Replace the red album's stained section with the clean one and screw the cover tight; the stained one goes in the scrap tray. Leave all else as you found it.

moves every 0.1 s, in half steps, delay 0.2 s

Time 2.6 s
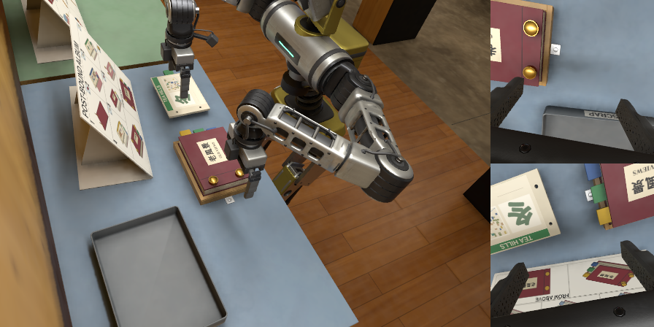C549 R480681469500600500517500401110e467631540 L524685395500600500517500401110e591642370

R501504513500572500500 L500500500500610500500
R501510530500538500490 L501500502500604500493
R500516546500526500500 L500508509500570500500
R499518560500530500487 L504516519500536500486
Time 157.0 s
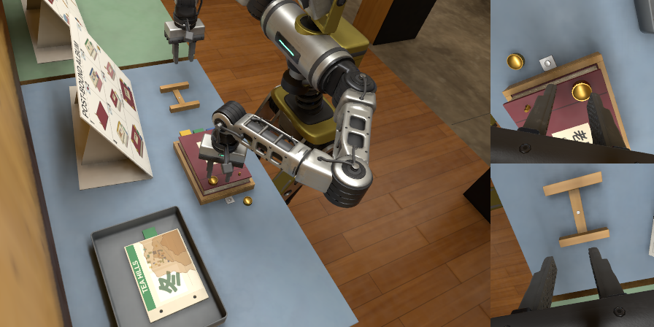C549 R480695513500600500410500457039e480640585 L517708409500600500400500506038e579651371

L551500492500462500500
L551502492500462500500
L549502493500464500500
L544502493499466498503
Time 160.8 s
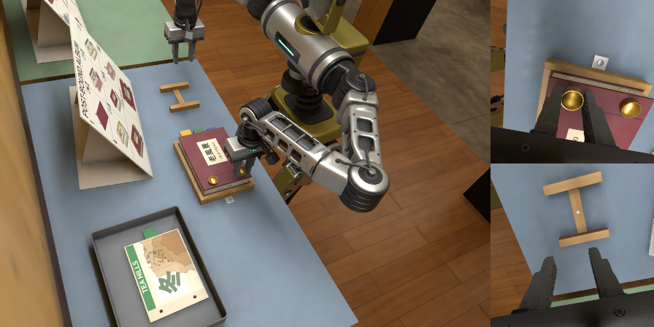C549 R480695513500600500410500457039e480640585 L529710418500600500410500457024e582652370

hold
hold
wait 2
L502510499
L502518499
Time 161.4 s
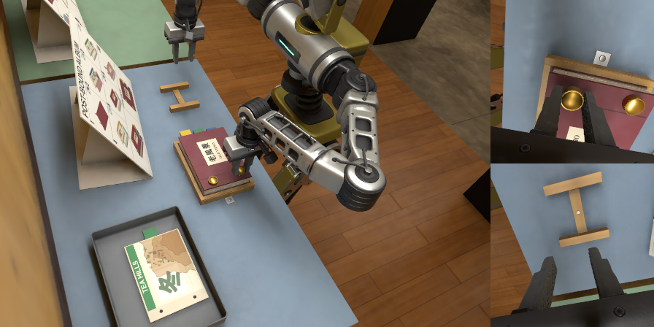C549 R480695513500600500410500457039e480640585 L529710419500600500410500457024e582651370

L500514500
hold
hold
L500500500500540500500
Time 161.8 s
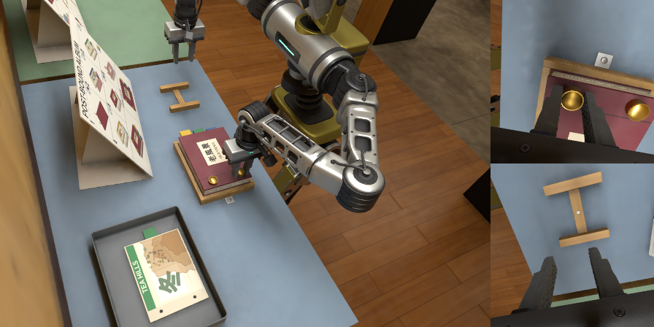C549 R480695513500600500410500457039e480640585 L529712419500600500410500457024e582652370

L500500500500582500500
L500500500500596500500
L500500500500598500500
L500500500500598500500e497490499
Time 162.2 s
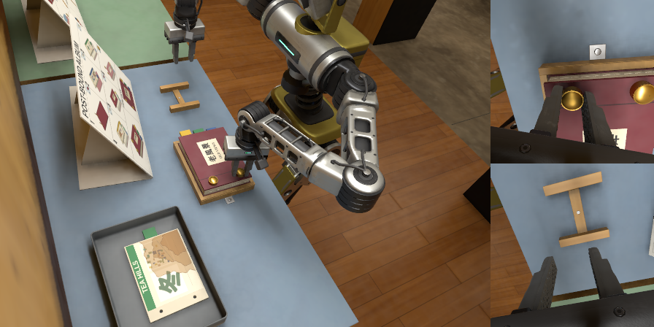C549 R480695513500600500410500457039e480640585 L529712419500600500400500503024e582653370

L500500500500598500500
L500500500500598500500
L500500500500600500500
L500500500500600500500
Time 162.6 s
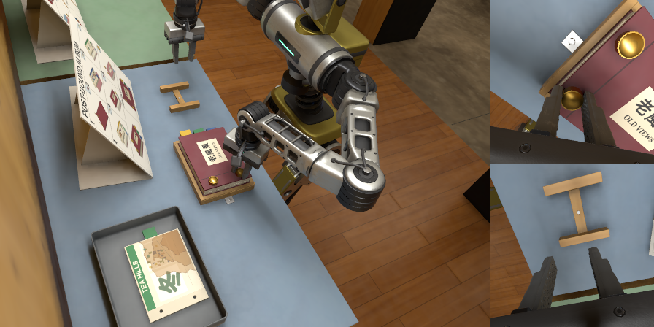C549 R480695513500600500410500457039e480640585 L529712419500600500428500570024e582652370

L500500500500598500500
L500500500500598500500e499496498
L500500500500598500500
L500500500500598500500
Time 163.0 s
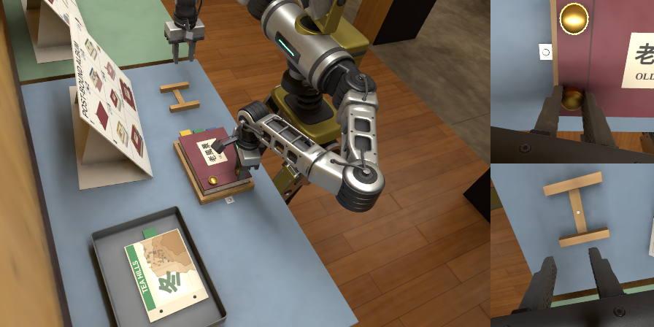C549 R480695513500600500410500457039e480640585 L529713419500600500504500600024e582652370

L502500499500592500500
L502500499500558500500
L502500499500520500500
hold
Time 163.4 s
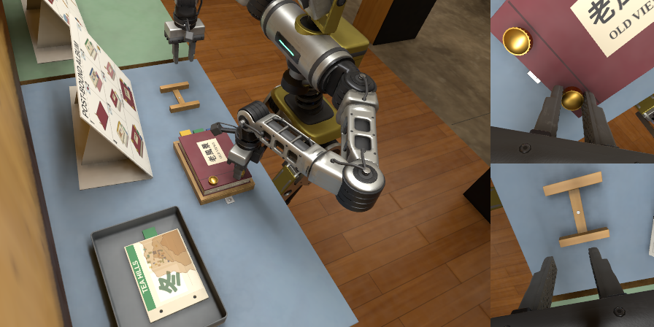C549 R480695513500600500410500457039e480640585 L529713419500600500554500584024e582652370

L499500498500500500500
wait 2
L502500499500500500512
hold
L500500500
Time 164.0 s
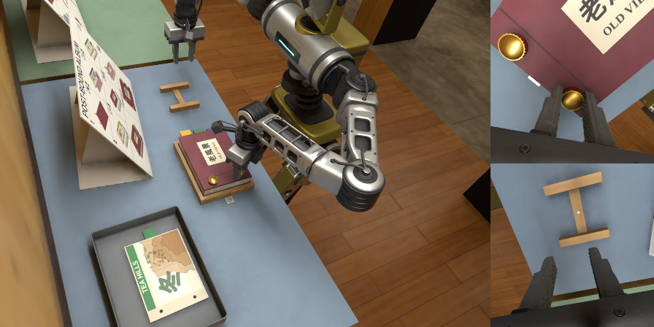C549 R480695513500600500410500457039e480640585 L529713419500600500555500584036e582652370

hold
L500500500500492500500e497494499
L500500500500454500500e499496498
L500500500500412500500
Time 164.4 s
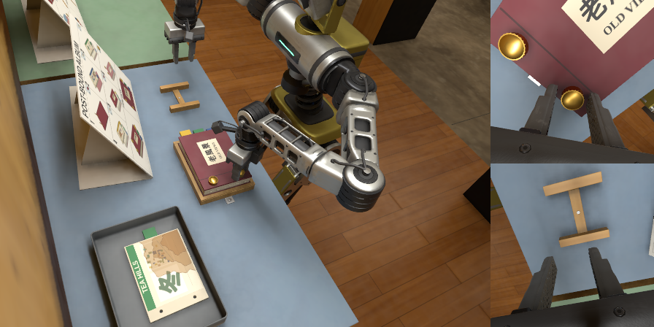C549 R480695513500600500410500457039e480640585 L529713419500600500553500585036e582651370

L500500500500394500500
L500500500500390500500e499498498
L500500500500390500500
L500500500500390500500
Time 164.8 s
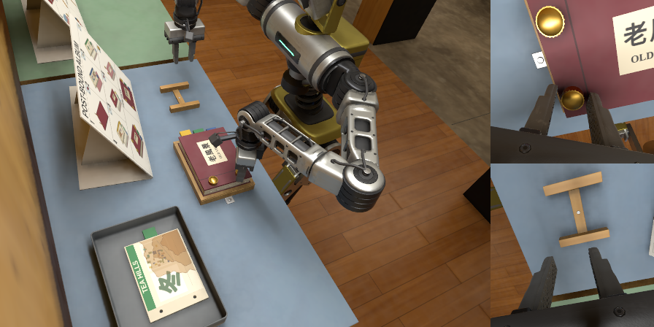C549 R480695513500600500410500457039e480640585 L529713419500600500483500598036e582652370

L500500500500390500500
L500500500500390500500e497496499
L500500500500390500500
L500500500500390500500
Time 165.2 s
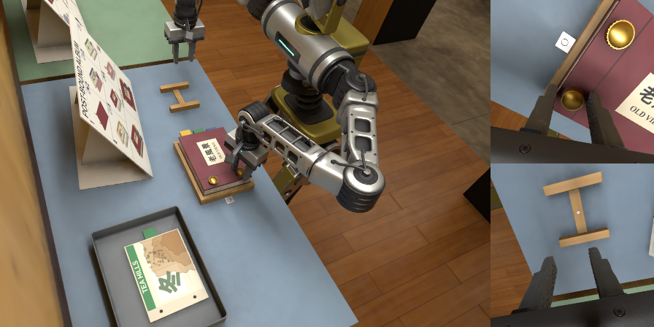C549 R480695513500600500410500457039e480640585 L529713419500600500416500554036e582652370

L500500500500390500500
L500500500500390500500
L500500500500390500500
L500500500500390500500e497500502
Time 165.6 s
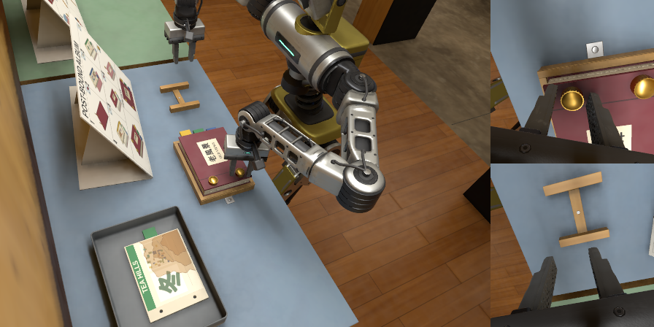C549 R480695513500600500410500457039e480640585 L529713419500600500403500474036e582653370

L500500500500390500500
L500500500500390500500
L500500500502390499500e500500500
L500498500502390499500
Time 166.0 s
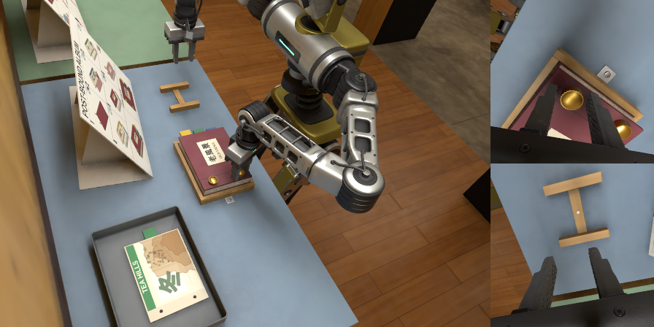C549 R480695513500600500410500457039e480640585 L529713419500600500463500407036e582654370

L500498500500390500500
L500500500500390500500
L500500500500390500500e498498501
L500500500500390500500
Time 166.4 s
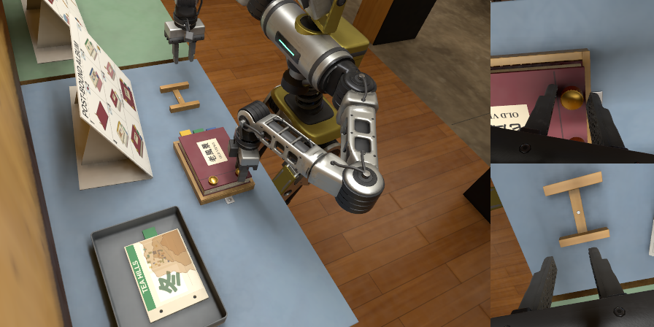C549 R480695513500600500410500457039e480640585 L529712419500600500544500410036e582654370

L500500500500390500500
L500500500500390500500
L500500500500390500500e498500501
L500500500500390500500
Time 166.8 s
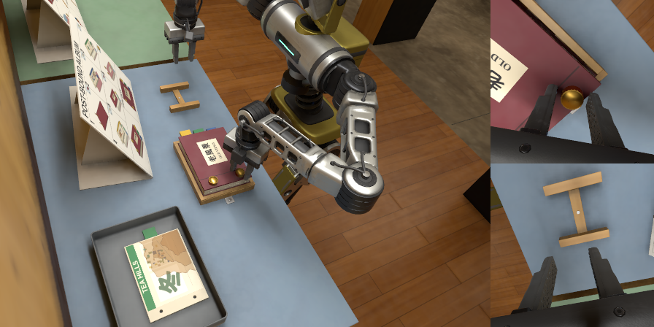C549 R480695513500600500410500457039e480640585 L529712419500600500596500472036e582654370

L500500500500390500500
L500502500500398500500
L500500500500436500500
L500500500
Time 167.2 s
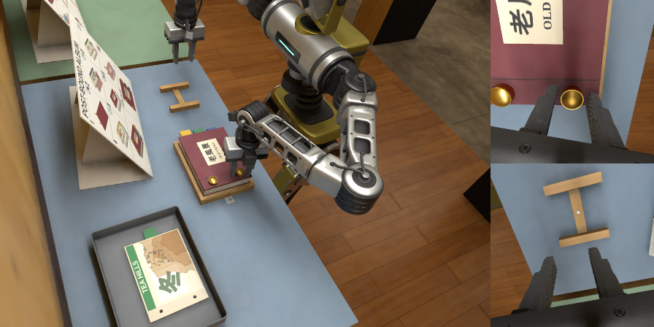C549 R480695513500600500410500457039e480640585 L529712419500600500591500541036e582655370

L500500500500496500500
hold
hold
L500500500500502500480
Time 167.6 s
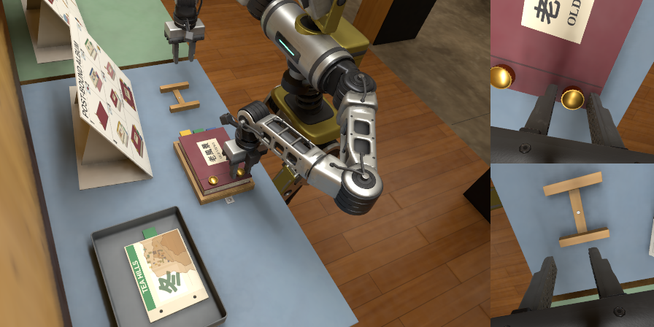C549 R480695513500600500410500457039e480640585 L529712419500600500587500550036e582655370

hold
hold
hold
L500500500500508500500
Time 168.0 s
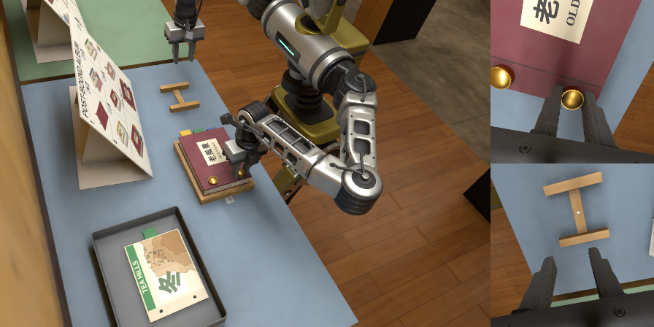C549 R480695513500600500410500457039e480640585 L529712419500600500587500549024e582655370

L500500500500546500500e500494500
Re500502500 L500500500500586500500
L500500500500606500500e499490498
L500500500500610500500
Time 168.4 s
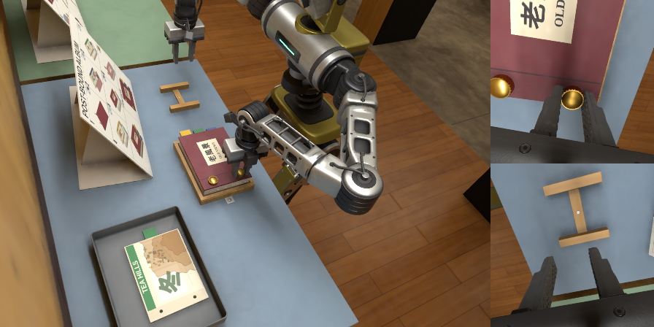C549 R480695513500600500410500457039e480640585 L529712419500600500598500518024e582655370

L500500500500610500500
L500500500500610500500
L500500500500610500500
L500500500500610500500e502492499
